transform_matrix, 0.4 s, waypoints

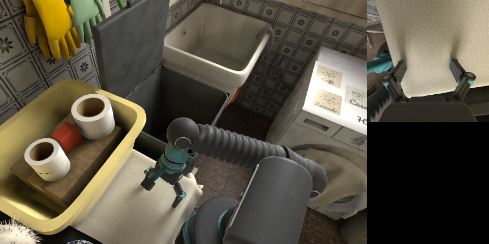R 136 357 397, -21 29 -93, 81 59 0, 96. Camera -107 417 1066, 57 -24 -79, -29 -95 8
matrix: -0.550 0.808 -0.212 0.136 0.756 0.589 0.285 0.357 0.355 -0.003 -0.935 0.397; gripper: 0.096

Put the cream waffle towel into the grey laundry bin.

matrix: -0.551 0.807 -0.211 0.137 0.755 0.590 0.285 0.356 0.354 -0.003 -0.935 0.398; gripper: 0.086
